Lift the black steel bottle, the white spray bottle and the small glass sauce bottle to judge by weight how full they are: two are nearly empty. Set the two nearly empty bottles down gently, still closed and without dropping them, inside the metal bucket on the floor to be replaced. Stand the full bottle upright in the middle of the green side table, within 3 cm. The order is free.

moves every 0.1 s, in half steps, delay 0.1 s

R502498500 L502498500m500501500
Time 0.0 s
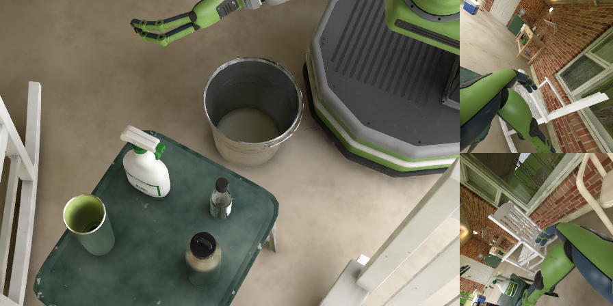C567 R515775556481514403402506520118t515472641i523610644m506610644e602690615 L482734421413530540540495591118t515527641i523390644m506390644e591640411

L503508486496500498500t500495502i500506500m500506500
L503522464489502493500t500489502i500512500m500512500
L505540437481504486500t500489501i500512500m500512500
L507554419472506480500t500492503i500512500m500512500
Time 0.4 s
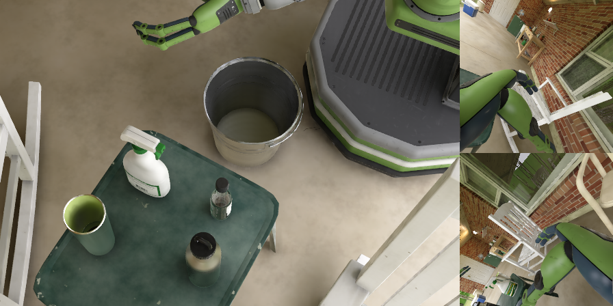C567 R515775556481514403402506520118t515472641i523610644m506610644e602690615 L482737416415535539541498591101t515517643i523401644m506401644e590641410

L515562412466506475500t500489500i500512500m500512500
L519564414464506473500t500486501i500512500m500512500
L526558424462508473500i500510500m500510500
L530556431462508473500t500497500i500505500m500505500
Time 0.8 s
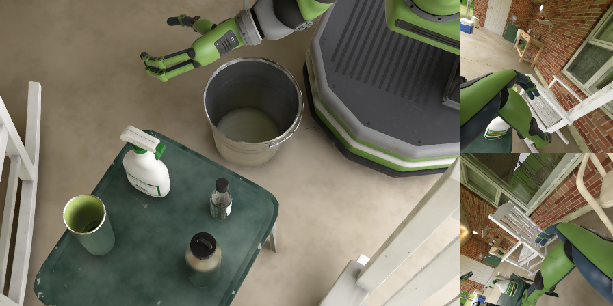C567 R515775556481514403402506520118t515472641i523610644m506610644e602690615 L485749402423554534545510589075t515505647i523416644m506416644e588643407

L535554437462508473500t500497497i500503500m500503500
L539554443463506471500t500495498m500501500
L542554444463506471500t500500499
L540552447462506473500t500498501i500504500m500502500
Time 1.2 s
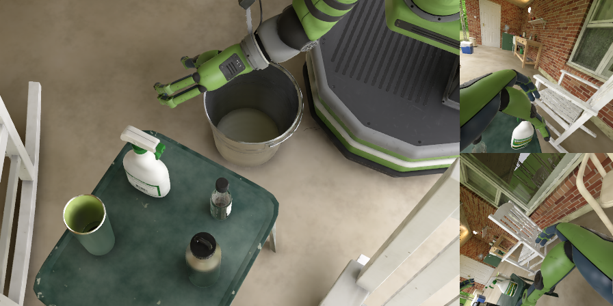C567 R515775556481514403402506520118t515472641i523610644m506610644e602690615 L491759391434572523551521583068t515501645i523419644m506418644e587644406

L540552447462508473500t500499500i500500499m500501500
L538554445462508473500i500499500m500499500
L540554445462508473500m500499500
L539556443462506473500
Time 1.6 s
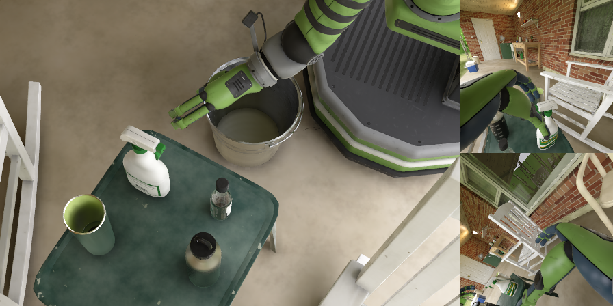C567 R515775556481514403402506520118t515472641i523610644m506610644e602690615 L498769381447584509559530575067t515500645i523419644m506418644e583646404

L541560442462506473500
L543564440463506471500
L545566438464508473500
L545566438466506475500
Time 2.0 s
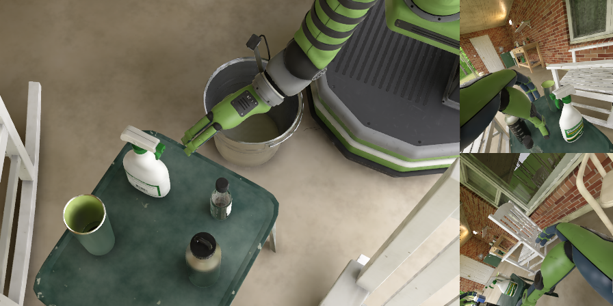C567 R515775556481514403402506520118t515472641i523610644m506610644e602690615 L506780371461592492567535566066t515500645i523419644m506418644e576650403

L543562440470506478500
L538554449477504484500
L529538461485502489500
L516520479492502495500
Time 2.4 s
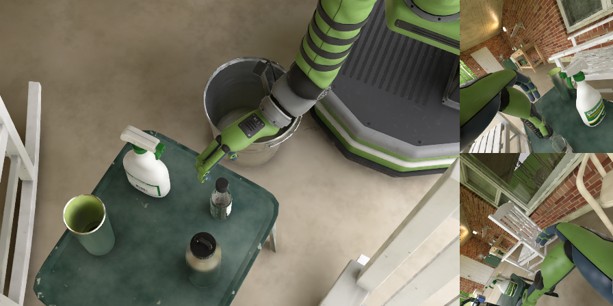C567 R515775556481514403402506520118t515472641i523610644m506610644e602690615 L512789362470593480572536559066t515500645i523419644m506418644e570655400

hold
hold
hold
hold
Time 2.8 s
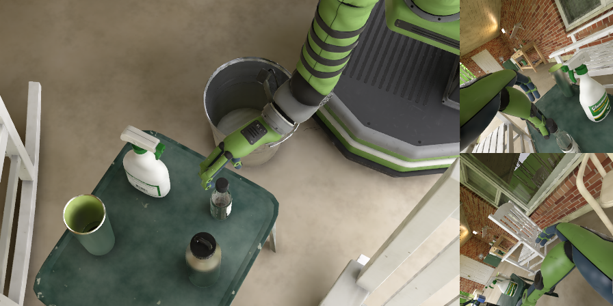C567 R515775556481514403402506520118t515472641i523610644m506610644e602690615 L513791360471593478573537557066t515500645i523419644m506418644e568658399

hold
L502496502
hold
L502494502
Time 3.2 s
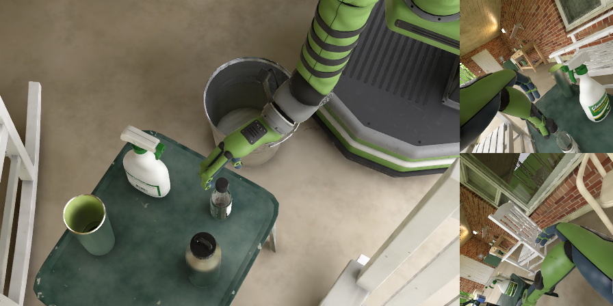C567 R515775556481514403402506520118t515472641i523610644m506610644e602690615 L513791360471593478573537557066t515500645i523419644m506418644e568658399

L502496502
hold
hold
L502502500t500499500m500501500
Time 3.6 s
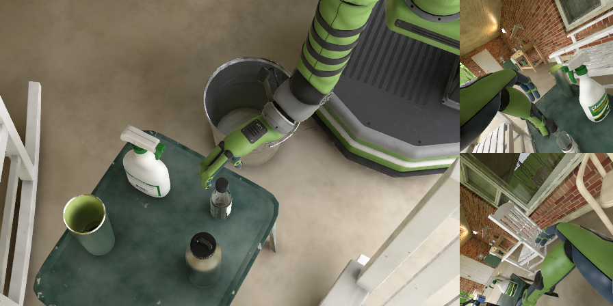C567 R515775556481514403402506520118t515472641i523610644m506610644e602690615 L513791360471593478573537557066t515500645i523419644m506418644e568657399

L504522500t500495501i500505500m500505500
L504546498
L504564498t499495501i500505500m500505500
L502570498t499496500i500505500m500505500
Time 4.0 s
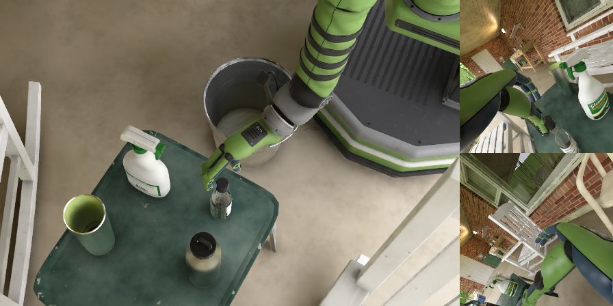C567 R515775556481514403402506520118t515472641i523610644m506610644e602690615 L513795360471593478573536557058t515496646i523423644m506423644e566660399

L502564500t500496500i500505500m500505500
L502552500t500496500i500505500m500505500
L502532502t500495500i500505500m500505500
Lt500495500i500505500m500505500
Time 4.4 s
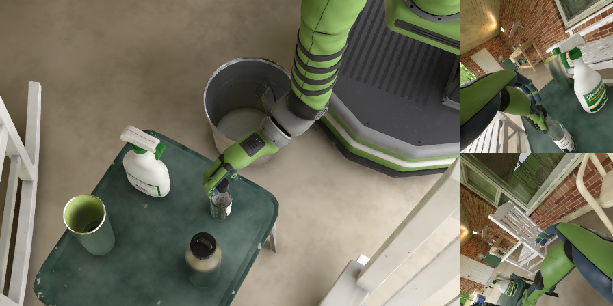C567 R515775556481514403402506520118t515472641i523610644m506610644e602690615 L513806359471593478573536557046t515490646i523429644m506429644e558670396

Lt500495500i500505500m500505500
Lt500495500i500505500m500505500
Lt500495500i500505500m500505500
Lt500495500i500505500m500505500
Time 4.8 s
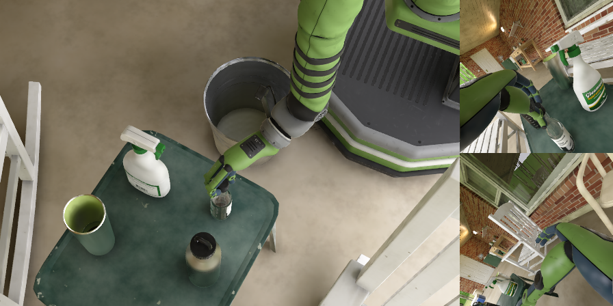C567 R515775556481514403402506520118t515472641i523610644m506610644e602690615 L514807360471593478573537557032t515482647i523436644m506436644e556672395

Lt500499500i500501500m500501500
Lt500491500i499505498m500503498
Lt500482500i498511496m500506497
Lt501475499i498515494m500509496
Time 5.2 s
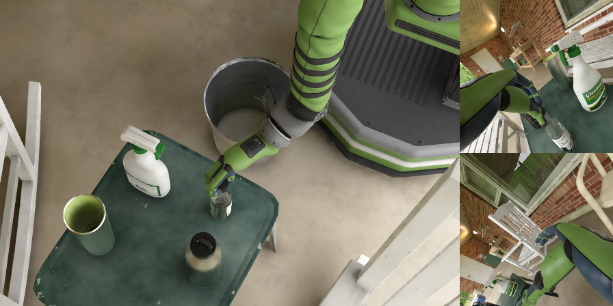C567 R515775556481514403402506520118t515472641i523610644m506610644e602690615 L513807360471593478573537557026t515478647i523438644m506437644e556672395

hold
Lt502477499i498517494m500512496
hold
hold
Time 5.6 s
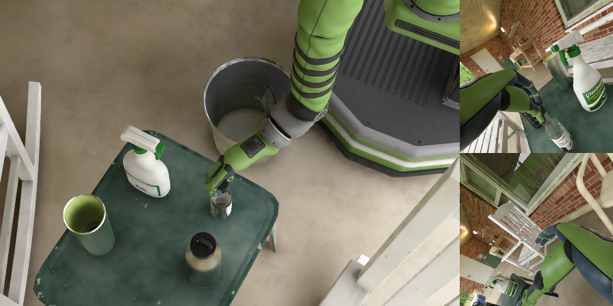C567 R515775556481514403402506520118t515472641i523610644m506610644e602690615 L513807360471593478573537557023t515475647i524438644m506437644e556672395

L502480500
L502460500
L502432500
L502418502
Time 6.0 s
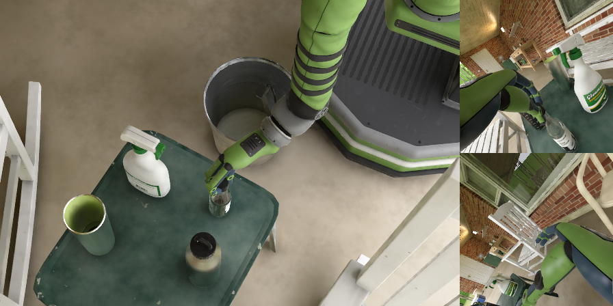C567 R515775556481514403402506520118t515472641i523610644m506610644e602690615 L514802359471593478573537557023t515476647i524439644m506437645e559667396

L502416502
L502428502
L502452500
hold
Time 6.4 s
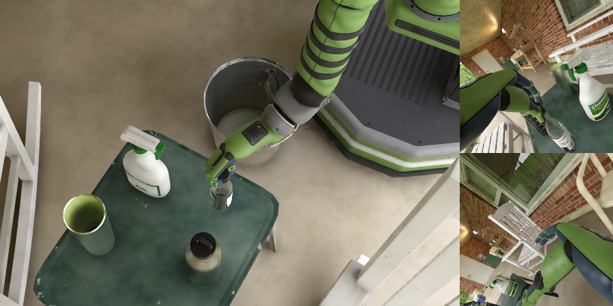C567 R515775556481514403402506520118t515472641i523610644m506610644e602690615 L514790360471593478573537557023t515476647i524439644m506437645e569657400

hold
hold
hold
L495500531
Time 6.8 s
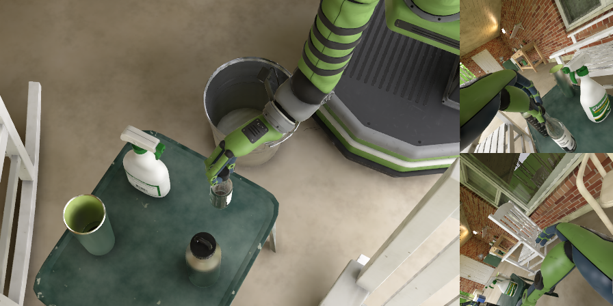C567 R515775556481514403402506520118t515472641i523610644m506610644e602690615 L513790360471593478573537557023t515476647i524439644m506437645e570656400

L485502561500498500500
L474506602
L470510623498498500500
L471516635498498500500
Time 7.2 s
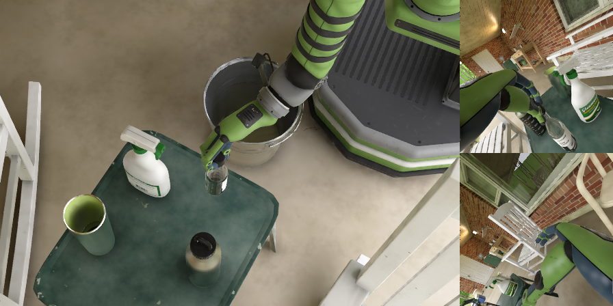C567 R515775556481514403402506520118t515472641i523610644m506610644e602690615 L510791373471593477573537558023t515476647i524439644m506437645e566656404

L473520639
L477530638498498500500
L485542638500496500500t503477499m500512495
L499558633e415560563
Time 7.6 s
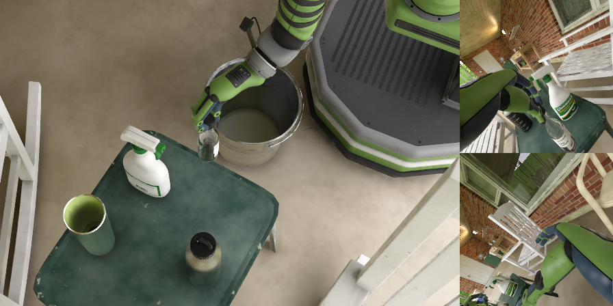C567 R515775556481514403402506520118t515472641i523610644m506610644e602690615 L506796395471593476572537559023t515476647i524439644m506437645e555661414

L510570626498496498500e409576566
L526582614
L535590605
L544596597500498500500
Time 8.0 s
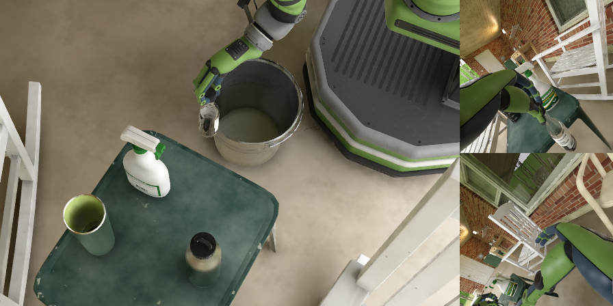C567 R515775556481514403402506520118t515472641i523610644m506610644e602690615 L509809415473593475571537560023t516476647i524439644m506438644e540674425

L548600592500496500500
L551604586
L553606582
L553612578498498500500
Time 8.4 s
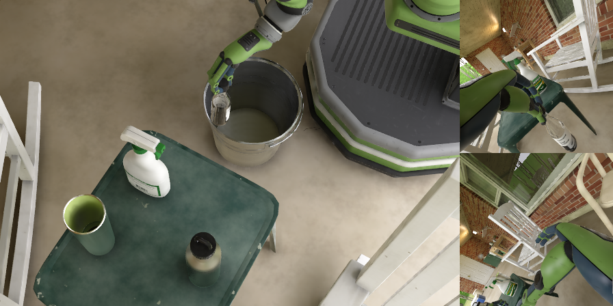C567 R515775556481514403402506520118t515472641i523610644m506610644e602689615 L517826430473593474570537561023t516476647i524439644m506438644e527696438

L550614572498498500500e460650570
L543622565
L539626553500498498500
L532634544500498500500
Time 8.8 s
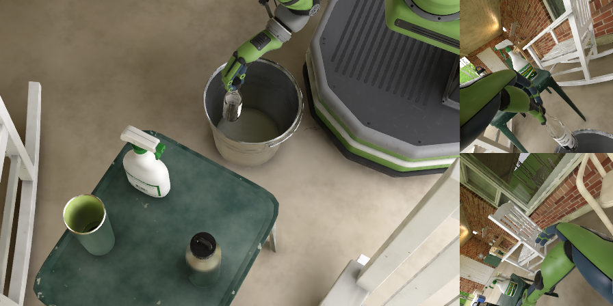C567 R515775556481514403402506520118t515472641i523610644m506610644e602689615 L523843440473592473569538561023t516476647i524439644m506438644e522715447

L525636534500498500500
L518638525e513642531
L513640515e520638518
L509642509e527636510
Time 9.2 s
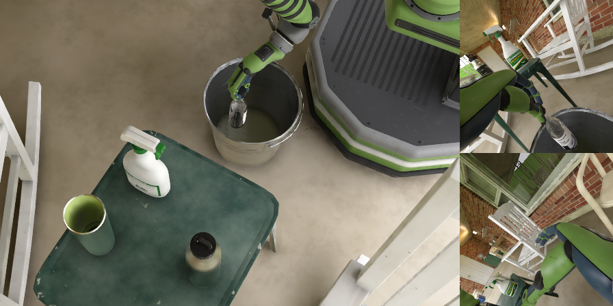C567 R515775556481514403402506520118t515472641i523610644m506610644e602689615 L527869446474592472569538562023t516476647i524439644m506438644e523745456

L507642507
L504638506
L502634504
L502620502
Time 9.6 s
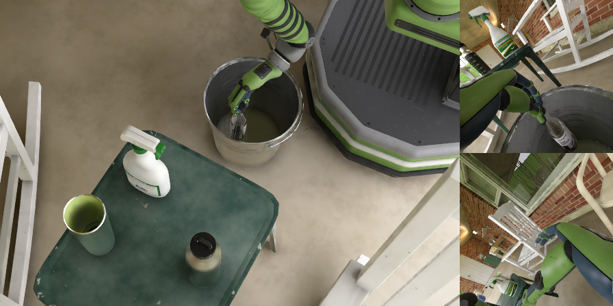C567 R515775556481514403402506520118t515472641i523610644m506610644e602689615 L528893447474592472569538562023t516476647i524439644m506438644e529766458

L502606500
L502582500
L500564500
L500546500
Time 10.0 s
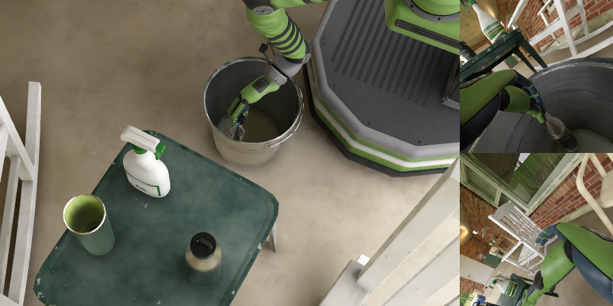C567 R515775556481514403402506520118t515472641i523610644m506610644e602689615 L528908447474592472569538562023t516476647i524439644m506438644e535777459

L500534500
hold
L502508500
hold
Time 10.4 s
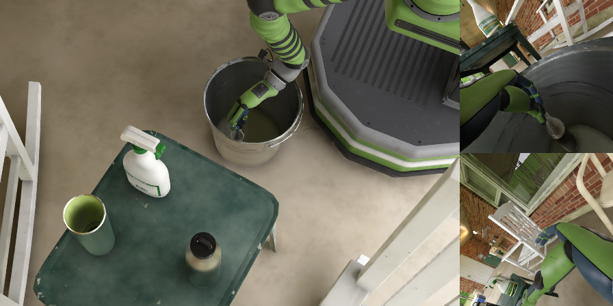C567 R515775556481514403402506520118t515472641i523610644m506610644e602689615 L528913447474593472569538562023t516476647i524439644m506438644e538783459

hold
Lt502483499i498512496m500509496
L500498500t501494500i499504499m500503499
Lt500501500i500499500m500499500
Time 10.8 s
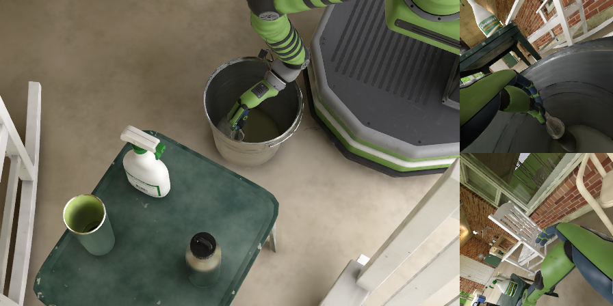C567 R515775556481514403402506520118t515472641i523610644m506610644e602690615 L528913447474593472569538562024t516476647i524438644m506437645e538783459

L500496500t500501500i500499500m500499500
Lt500501500i500499499m500499499
L500494500t500502500i500499499m500498499
L500480500t500506500i500495499m500495499
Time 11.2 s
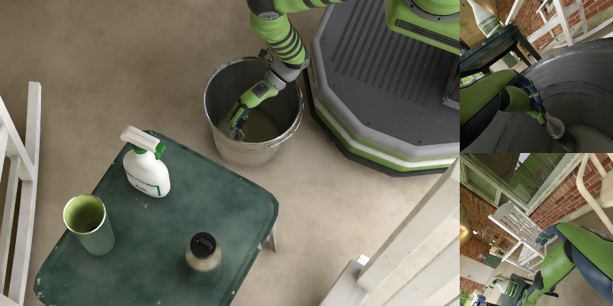C567 R515775556481514403402506520118t515472641i523610644m506610644e602690615 L528913447474593473569538562029t516479647i524436644m506435644e538783459

L500458500t499514499i499489500m500489500
L500424498t499517498i499486500m500487500
L499398492t500518497i500485500m500485499e453416486
L496376480t500517497i500484500m500485500e448398478
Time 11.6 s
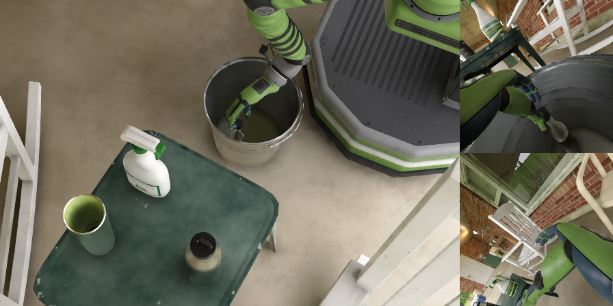C567 R515775556481514403402506520118t515472641i523610644m506610644e602690615 L528903446474593473569538562062t515497645i523420644m506420644e533775459

L493368468t500516499i500484500m500484500e449388470
L490368453t500514500i500487500m500487500
L485374437498498500500t500508500
L484382423498498502500t500506499
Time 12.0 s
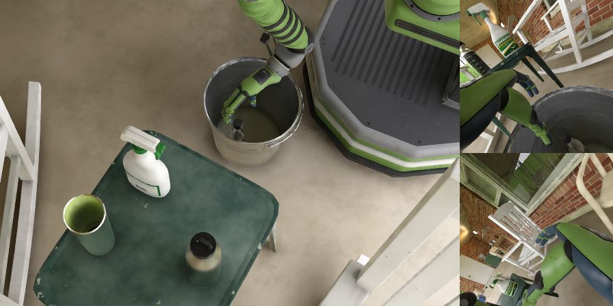C567 R515775556481514403402506520118t515472641i523610644m506610644e602690615 L527882440474593473569538562097t515514645i523403644m506402644e525756453

L481386415t500505498
L483388411
L480390409498498502500t500502498e487386439
Re500500500 L480390409t500499499e495388436
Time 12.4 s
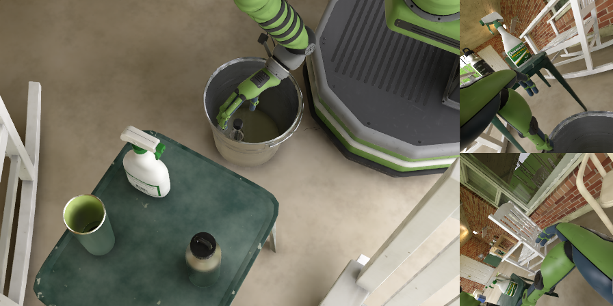C567 R515775556481514403402506520118t515472641i523610644m506610644e602690615 L523863425473592472568539562102t515518643i523402644m506402644e521737445

L480392409498498502500
L482390409498498502500
L482390409498498502500
L482390409498498504500
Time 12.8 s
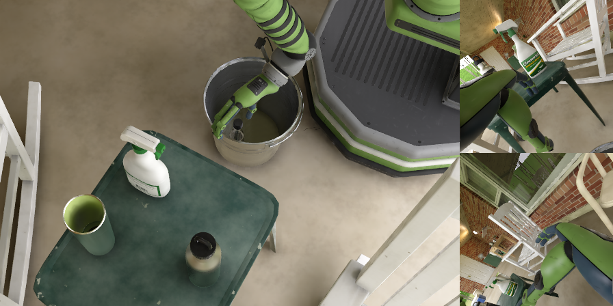C567 R515775556481514403402506520118t515472641i523610644m506610644e602690615 L520848412472592471567540562100t515516643i523402644m506402644e522723437

L482390409
L480390409498498502500
L480390409498498502500
L480390409498498502500
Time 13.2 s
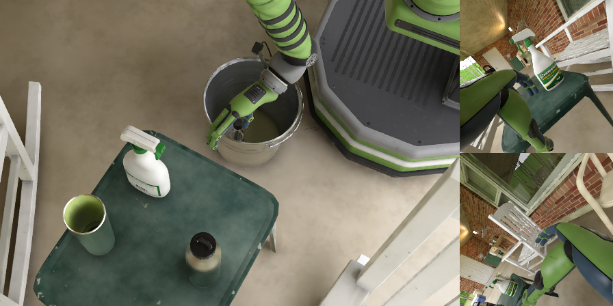C567 R515775556481514403402506520118t515472641i523610644m506610644e602690615 L516827395471591470566541563100t515516643i523402644m506402644e529697425

L482392409498498504500
L482390407
L482392407498498504500
L482392407
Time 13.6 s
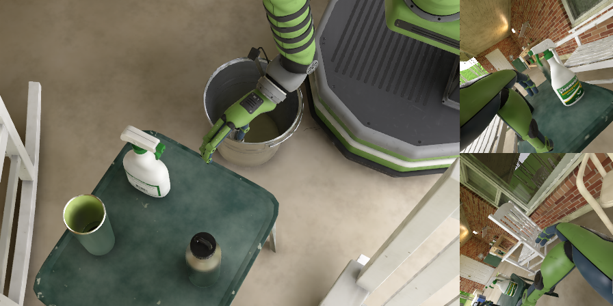C567 R515775556481514403402506520118t515472641i523610644m506610644e602690615 L513812382470590469565543563100t515516643i523402644m506402644e537682419

L482394405498498502500
L484398401498498502500
L483402395
L483410389498498502500
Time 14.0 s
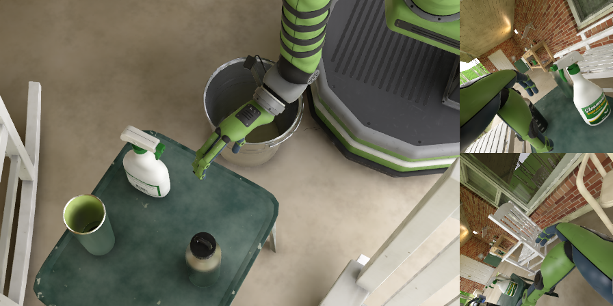C567 R515775556481514403402506520118t515472641i523610644m506610644e602690615 L510793364469590468564544563100t515516643i523402644m506402644e555662411

L484416385
L484424381498498504500
L486432379
L488442381
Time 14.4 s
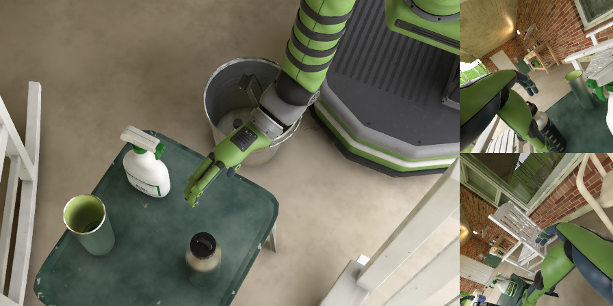C567 R515775556481514403402506520118t515472641i523610644m506610644e602690615 L507780344469589468562545564100t515516643i523402644m506402644e565656406

L489450389
L492458404
L494466424
L498478452
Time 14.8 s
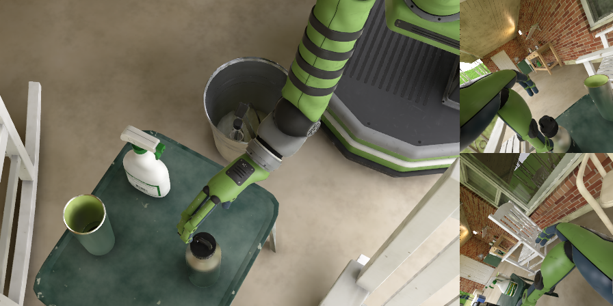C567 R515775556481514403402506520118t515472641i523610644m506610644e602690615 L505773327468589468562545564100t515516643i523402644m506402644e569656402

L498488476
hold
hold
hold
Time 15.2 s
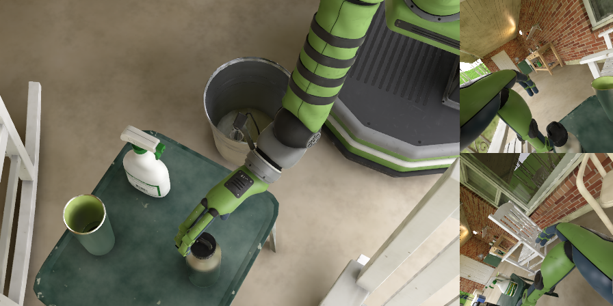C567 R515775556481514403402506520118t515472641i523610644m506610644e602690615 L504772324468589467562545564100t515516643i523402644m506402644e569656401

L502520500t500498500i500503500m500503500
L502546500t500497502i500505500m500505500
L502574498t500496500i500505500m500505500
L502586498i500505500m500505500
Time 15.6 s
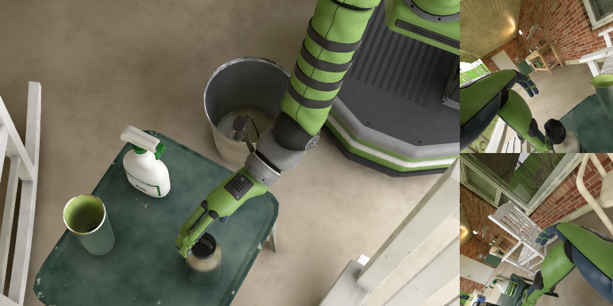C567 R515775556481514403402506520118t515472641i523610644m506610644e602690615 L504776324468589467562546564094t515514644i523406644m506405644e567658400

L500586500498500502500t500496499i500505500m500505500
L502580502i500505500m500505500
L502564502t500496498i500505500m500505500
L502550500t500495499i500505500m500505500
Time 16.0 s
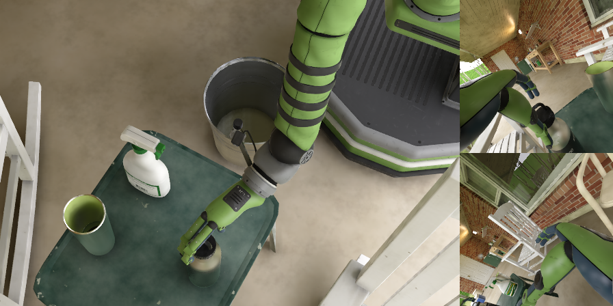C567 R515775556481514403402506520118t515472641i523610644m506610644e602690615 L504791324468589467562546564085t515512644i523412644m506411644e558668397

L502530500t500496500i500505500m500505500
Lt500496500i500505500m500505500
L502502502t500496501i500505500m500505500
Lt500495501i500505500m500505500
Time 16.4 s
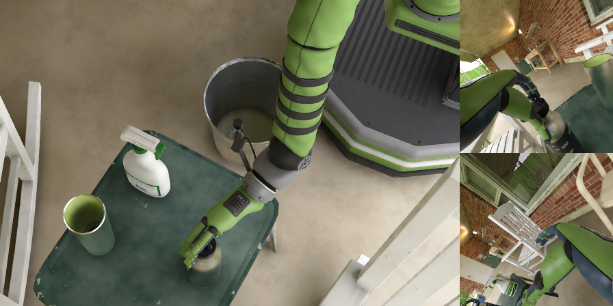C567 R515775556481514403402506520118t515472641i523610644m506610644e602690615 L504796324468589467562547564072t515505644i523419644m506418644e554674395

Lt500495501i500505500m500505500
Lt500495501i500505500m500505500
Lt500495501i500505500m500505500
Lt500495501i500505500m500505500
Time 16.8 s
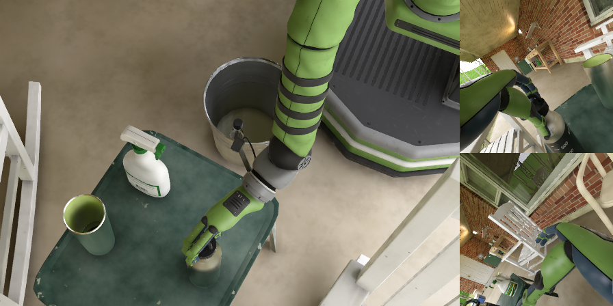C567 R515775556481514403402506520118t515472641i523610644m506610644e602690615 L504796324468589467562547564061t515500645i523425644m506424644e554674395

Lt499500500i499500500m500505500
Lt500496501i499503499m500501499
Lt500485503i499509498m500504499
Lt501474503i499515496m500507497
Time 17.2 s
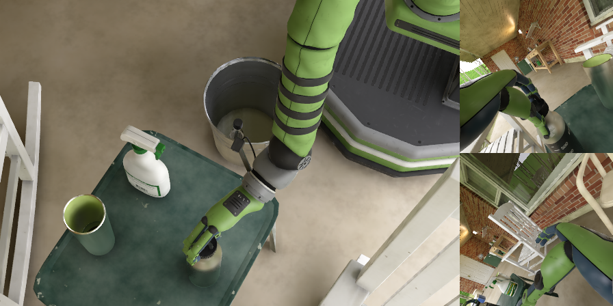C567 R515775556481514403402506520118t515472641i523610644m506610644e602690615 L504796324468589467562546564055t515497646i523427643m506427644e554674396

Lt501474502i499517495m500509497
Lt501476501i498519495m500511496
hold
hold
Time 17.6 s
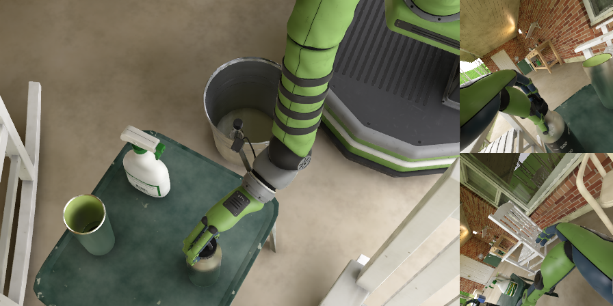C567 R515775556481514403402506520118t515472641i523610644m506610644e602690615 L504796324468589467562546564051t515492647i523427644m506426644e554674395

Lm500511497
hold
L502494500
hold
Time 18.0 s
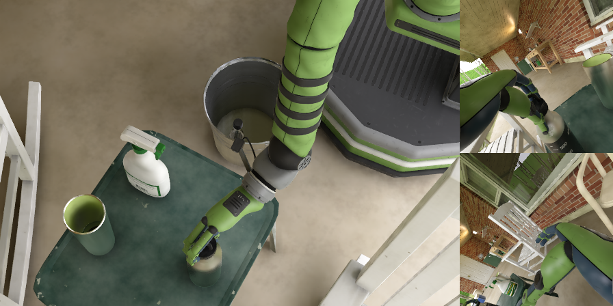C567 R515775556481514403402506520118t515472641i523610644m506610644e602690615 L504796324468589467562546564051t514492647i523427644m506426644e554674395

hold
L502478500
L502458502
L502432502
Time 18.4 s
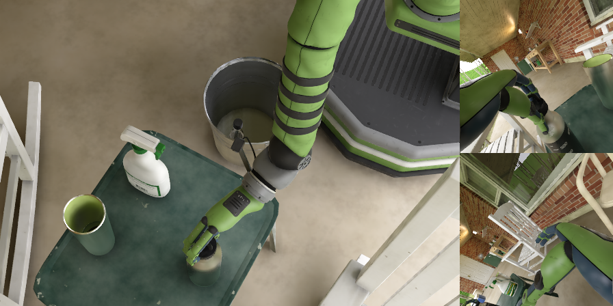C567 R515775556481514403402506520118t515472641i523610644m506610644e602690615 L504795324468589467562546564051t514492647i523427644m506426644e554674396

L502416502
L502414500t503478502
L504426500
L504450502
